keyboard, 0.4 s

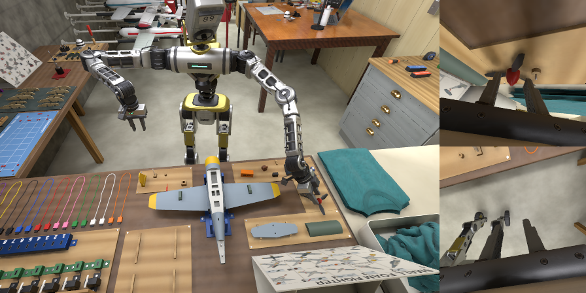R -386 675 764, 0 100 0, -100 0 -10, 36. L 420 820 476, 58 77 -28, 43 0 90, 40. Base. Camera 851, 0 72 69, 100 0 0

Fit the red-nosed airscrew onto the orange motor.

L> d9 f11 s4
